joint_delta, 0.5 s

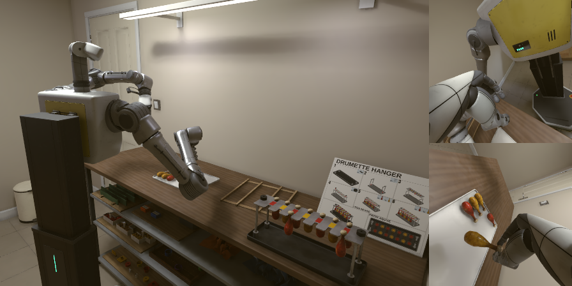R joints 10 38 -14 130 39 -73 -38, 575 -266 160, 50 -19 -84, 37 93 1, 6, tips 16 35 134, 17 66 135, 7 48 68, -12 46 60. L joints 97 40 -66 121 132 -64 -45, 374 -67 388, 0 0 -100, 79 61 0, 35, tips 14 -25 134, 25 -77 136, 7 -76 135, -11 -44 71. Torso joints 874. Base. Camera -832 -964 691, 89 36 -27, 38 -92 2

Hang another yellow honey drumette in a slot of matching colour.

R461617697474718466495494t500509497i501493498m500499501r500500500 L500501500501500500500500t500500500r500500499 B500500500
